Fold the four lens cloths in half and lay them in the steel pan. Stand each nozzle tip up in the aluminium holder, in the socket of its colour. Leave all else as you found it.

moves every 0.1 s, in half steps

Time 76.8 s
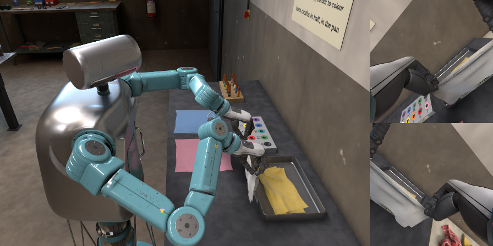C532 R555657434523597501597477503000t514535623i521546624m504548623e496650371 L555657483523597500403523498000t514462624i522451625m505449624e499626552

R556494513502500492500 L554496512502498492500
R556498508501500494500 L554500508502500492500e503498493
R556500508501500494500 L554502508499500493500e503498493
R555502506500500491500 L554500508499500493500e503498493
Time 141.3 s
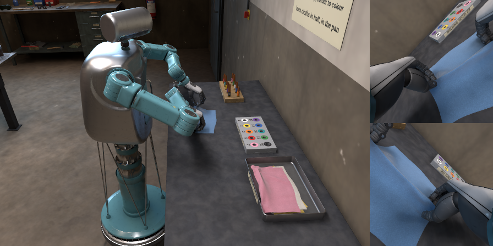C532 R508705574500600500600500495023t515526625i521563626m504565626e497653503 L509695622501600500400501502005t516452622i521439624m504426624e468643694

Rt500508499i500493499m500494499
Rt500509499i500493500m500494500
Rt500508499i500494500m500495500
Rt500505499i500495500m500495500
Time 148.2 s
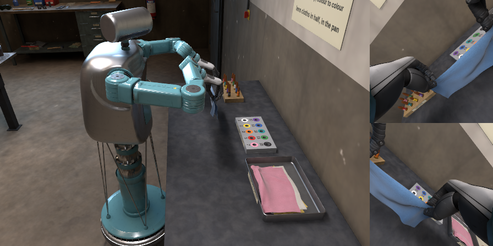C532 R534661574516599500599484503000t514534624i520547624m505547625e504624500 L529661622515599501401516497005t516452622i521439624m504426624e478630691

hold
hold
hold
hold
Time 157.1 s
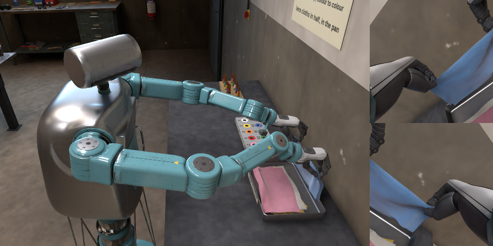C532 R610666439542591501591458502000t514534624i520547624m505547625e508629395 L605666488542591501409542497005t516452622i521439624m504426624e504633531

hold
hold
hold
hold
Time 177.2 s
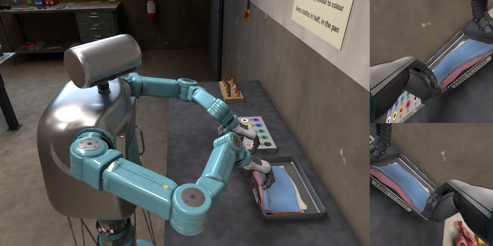C532 R559678438507600500600493503020t515529624i521564625m504564625e500632370 L558679486507600501400507497026t515474624i521433626m504433625e497639551

B498509495
B496517490
R497500501 B495526485
B493535481
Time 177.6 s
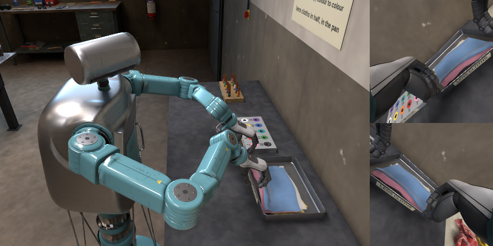C532 R556679441507600500600493499020t515529624i521564625m504564625e496632375 L556679490507600500400507500026t515474624i521433626m504433625e498639556

B492542476
B491549472
B490554469
R501500503 B489559467
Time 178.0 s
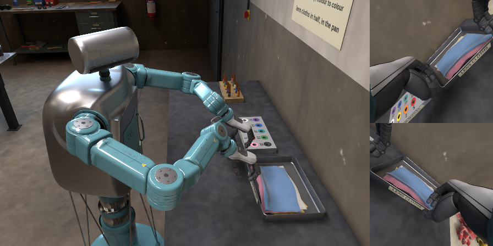C532 R549679452507600500599493490020t515529624i521564625m504564625e484632389 L554679500507600500401507509026t515474624i521433626m504433625e501639570

B488563465
B488565463
B488566462
B488566462
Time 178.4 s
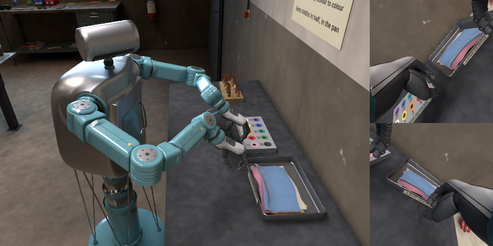C532 R541679466507600499597493479020t515529624i521564625m504564625e469632411 L552679513507600499402507521026t515474624i521433626m504433625e508639588

B488565463
B489562465
B490558467
B490553470
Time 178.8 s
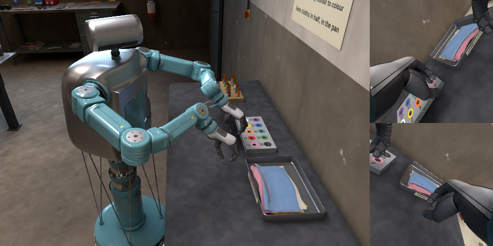C532 R536679480507600498595493469020t515529624i521564625m504564625e458632433 L551679525507600498405507531026t515474624i521433626m504433625e516639605

B491547473
B492540477
B493533481
B495524486
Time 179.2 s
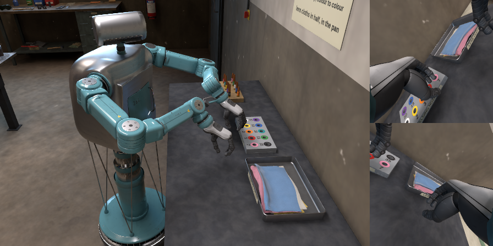C532 R533679488507600497592493462020t515529624i521564625m504564625e452632449 L551679533507600498408507537026t515474624i521433626m504433625e522639616

B497516491
hold
hold
hold
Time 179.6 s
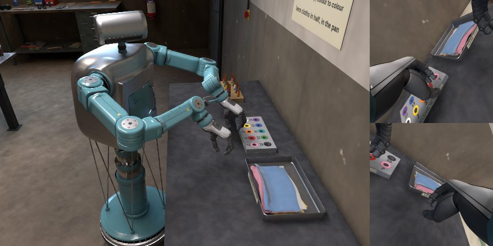C532 R533679489507600497592493461020t515529624i521564625m504564625e451632452 L552679534507600498408507538026t515474624i521433626m504433625e524639618

hold
hold
hold
hold
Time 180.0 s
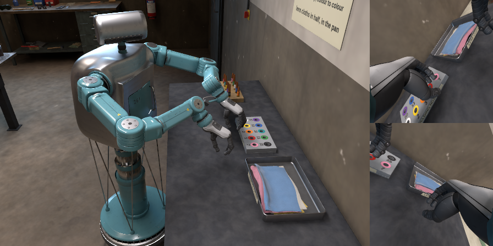C532 R533679490507600497592493461020t515529624i521564625m504564625e451632452 L552679534507600498408507538026t515474624i521433626m504433625e524639618

L504494529500496500500t500502500i500498500m500498500
L508488559500494500500t500504500i500496500m500496500
L510486573500492500500i500496500
L508488572500492500500
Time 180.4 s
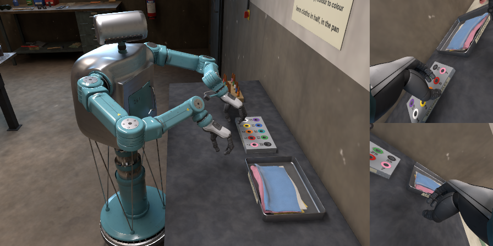C532 R533679490507600497592493461020t515529624i521564625m504564625e451632452 L553676546507600498406507534033t515477624i521429626m504429625e523639627

L508488572500492500500
L510486573500492500500e491486566
L509486575500492500500e488482567
L508486577500492500500
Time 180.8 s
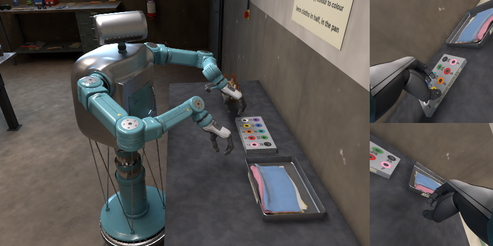C532 R533679490507600497592493461020t515529624i521564625m504564625e451632452 L555673562508600497405508529034t515477624i521429626m504429625e522636641

L510484578500492500500
L511484580500492500500
L510484582500492500500
L509484584500492500500
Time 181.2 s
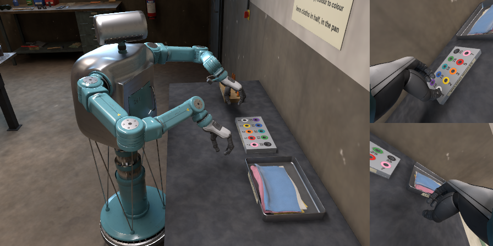C532 R533679490507600497592493461020t515529624i521564625m504564625e451632452 L557670579508600497403509523034t515477624i521429626m504429625e516633656

L511484585502490501500
L512486587502490501500
L513490590500492500500
L512496592500494500500
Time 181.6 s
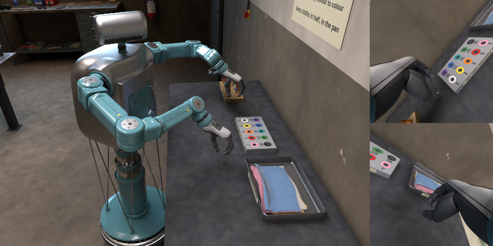C532 R533679490507600497592493461020t515529624i521564625m504564625e451632452 L560667598508600498402509517034t515477624i521429626m504429625e507629670

L511498594500494500500
L511498594500492500500
L513498595500492500500
L512498596500494500500
